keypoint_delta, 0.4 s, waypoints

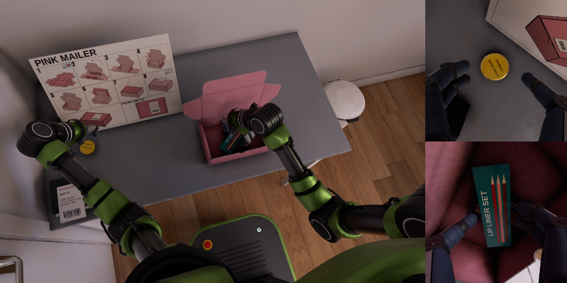R 129 962 386, 0 100 0, 82 0 -58, 55, tips 0 -37 145, 12 35 147, -12 36 147. L -395 951 343, -9 99 10, 71 0 70, 74, tips 0 46 145, 12 -45 146, -12 -45 146. Base. Camera 1770, 5 94 35, 100 -5 0

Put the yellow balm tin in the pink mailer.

R537404507515500489484500511t500508500i500492500m500492500 L497538503491501489506500506t500495500i500504500m500505500 B500500500
